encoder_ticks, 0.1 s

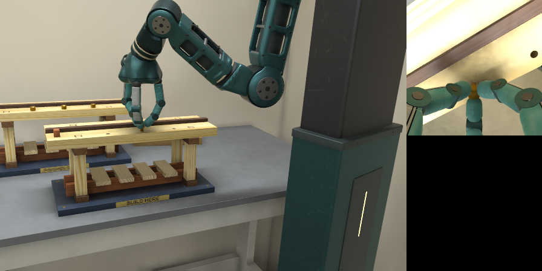R joints -65 1 129 -30 -100 -144, 259 252 192, -1 -2 -100, -97 -25 2, 9, tips 0 -13 152, 11 6 152, -11 6 152. Torso joints 812. Base. Camera -501 714 425, 73 -63 -28, -64 -77 5
1314,2054,3512,1709,905,414,9,0,-13,152,11,6,152,-11,6,152,812,0,0,2048

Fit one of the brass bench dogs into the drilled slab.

1314,2049,3503,1710,917,421,0,0,-5,148,0,0,146,0,0,145,812,0,0,2048
